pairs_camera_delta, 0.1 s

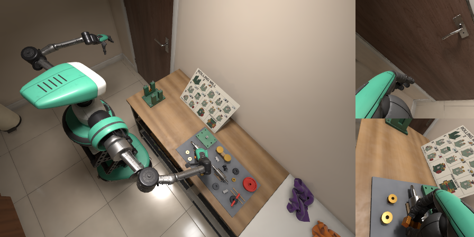R 131 261 1137, -4 45 89, -4 -89 45, 11, tips 15 32 125, 24 57 125, 6 58 125, -12 43 79, -22 40 70. L -534 -552 1292, -1 28 96, -36 90 -26, 96, tips 15 12 123, 21 -106 124, 4 -106 125, -13 -107 122, -28 -104 102. Base. Camera 1187, 7 -46 -88

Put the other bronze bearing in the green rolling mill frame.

R: position x=-19 y=-50 z=-21 rotation rx=-0.5 ry=-1.4 rz=-2.7 grip=-11 thumb thumb_x=+1 thumb_y=+10 thumb_z=-3 index index_x=-1 index_y=-6 index_z=-2 middle middle_x=+0 middle_y=-4 middle_z=-2 ring ring_x=+0 ring_y=+4 ring_z=+7 little little_x=-1 little_y=+3 little_z=+6 | L: position x=+0 y=+0 z=+1 | base forward=+0 left=+0 turn_left=+0.0
